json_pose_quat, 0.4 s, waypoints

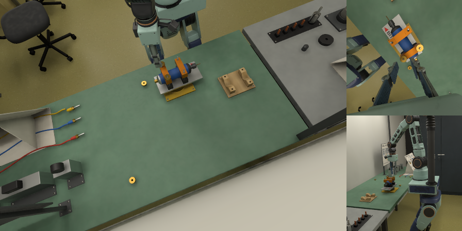R 340 -155 178, 0 0 -100, 94 -34 0, 42. Base. Camera 832 -214 789, -37 4 -93, 36 93 -11
{"arm": {"position": [0.340, -0.155, 0.178], "rotation": [0.000, 0.820, 0.573, 0.000], "gripper": 0.042}, "base": [0.000, 0.000, 0.000]}

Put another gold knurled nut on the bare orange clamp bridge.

{"arm": {"position": [0.332, -0.183, 0.182], "rotation": [-0.002, 0.573, 0.820, -0.001]}}
